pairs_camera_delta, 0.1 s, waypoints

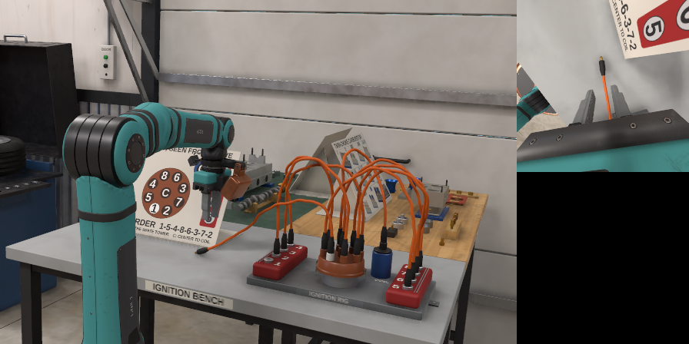R -129 114 1615, -8 98 20, 53 -13 84, 30. Base. Camera 539, 5 -98 -18

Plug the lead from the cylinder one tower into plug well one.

position x=-5 y=+9 z=+10 rotation rx=+0.6 ry=+1.7 rz=+1.4 | base forward=+0 left=+0 turn_left=+0.0
